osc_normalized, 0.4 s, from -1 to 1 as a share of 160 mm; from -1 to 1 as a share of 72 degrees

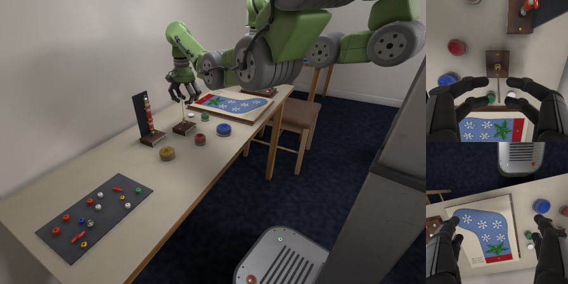R 451 -248 206, 0 0 -100, 0 100 0, 126, tips 18 -74 147, 18 74 147, -18 74 147, -18 -74 147. L 604 15 125, 1 0 -100, 99 16 1, 26, tips 18 21 131, 18 -21 130, -18 -20 131, -18 21 131. Base. Camera -62 567 495, 57 -61 -55, -74 -67 -2

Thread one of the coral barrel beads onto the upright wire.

[0.000, 0.000, 0.000, 0.000, 0.000, 0.000, -1.00, 0.000, 0.000, 0.000, 0.000, 0.000, 0.000, 0.000, 0.000, 0.000, 0.000, 0.000, 0.000, -0.120, 0.203, 0.322, 0.000, 0.000, 0.000, 0.58, 0.000, 0.000, 0.000, 0.000, 0.000, 0.000, 0.000, 0.000, 0.000, 0.000, 0.000, 0.000, 0.000, 0.000, 0.000]
